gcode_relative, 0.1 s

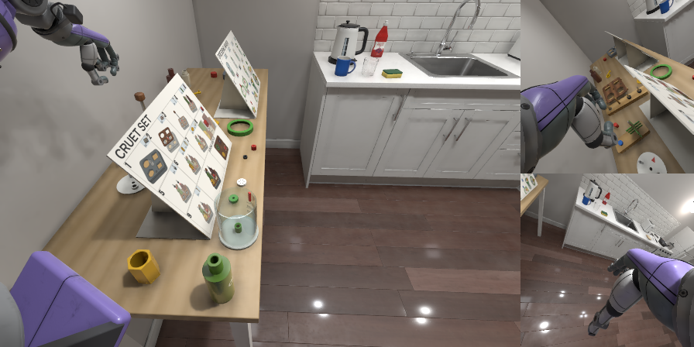R 415 -222 1326, 0 0 -100, 100 0 0, 96, tips 15 -12 123, 21 106 124, 4 106 125, -13 107 122. L 439 634 1207, 7 3 -100, -91 -42 -7, 14, tips 17 -26 106, 17 -67 108, 6 -43 74, -10 -40 67. Base. Head 28 42. Camera 101 40 1422, 66 35 -67, 47 -88 0

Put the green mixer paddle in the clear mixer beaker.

T2 G91 G1 X8.7 Y6.6 Z-15.2 A0.0 B0.0 C0.0 S12.6
T2 M100 (thumb) 0.0 -0.6 1.0
T2 M100 (index) -0.1 -3.0 1.0
T2 M100 (middle) 0.0 -1.0 1.0
